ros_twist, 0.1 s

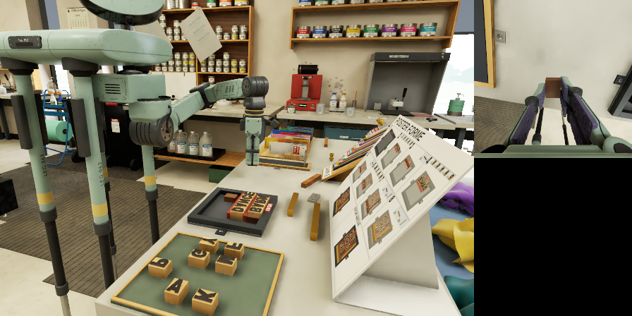R 537 136 66, 0 0 -100, 20 -98 0, 25. Base. Camera 787 -818 365, -29 91 -29, 95 31 2

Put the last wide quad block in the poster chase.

twist: {linear: {x: 0.000, y: -0.253, z: 0.017}, angular: {x: -0.02, y: 0.01, z: -0.17}}
gripper: {position: 0.020}
cmd_vel: {linear: {x: 0.000, y: 0.000}, angular: {z: 0.00}}
